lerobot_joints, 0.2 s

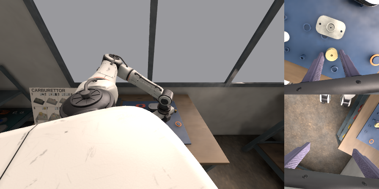R joints 132 5 -104 69 132 -97 61, 441 5 423, 0 0 -100, 0 100 0, 128. L joints 88 81 -116 121 75 -67 -33, 328 373 36, 0 0 -100, 97 24 0, 47. Torso joints 385. Base. Head 70 38. Camera 100 81 587, 27 74 -61, 94 -34 0
{"right_j1.pos": 131.8, "right_j2.pos": 4.7, "right_j3.pos": -104.4, "right_j4.pos": 68.6, "right_j5.pos": 132.2, "right_j6.pos": -96.8, "right_j7.pos": 61.1, "right_grip.pos": 100, "left_j1.pos": 87.9, "left_j2.pos": 81.3, "left_j3.pos": -115.5, "left_j4.pos": 121.0, "left_j5.pos": 74.6, "left_j6.pos": -66.9, "left_j7.pos": -33.1, "left_grip.pos": 36, "t1.pos": 384.8, "forward.pos": 0.0, "left.pos": 0.0, "turn_left.pos": 0.0, "pan.pos": 69.9, "tilt.pos": 37.9}

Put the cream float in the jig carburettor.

{"right_j1.pos": 131.8, "right_j2.pos": 4.7, "right_j3.pos": -104.4, "right_j4.pos": 68.6, "right_j5.pos": 132.2, "right_j6.pos": -96.8, "right_j7.pos": 61.1, "right_grip.pos": 100, "left_j1.pos": 87.9, "left_j2.pos": 81.3, "left_j3.pos": -115.5, "left_j4.pos": 121.0, "left_j5.pos": 74.6, "left_j6.pos": -66.9, "left_j7.pos": -33.1, "left_grip.pos": 33, "t1.pos": 384.8, "forward.pos": 0.1, "left.pos": -0.1, "turn_left.pos": 0.0, "pan.pos": 69.8, "tilt.pos": 38.0}
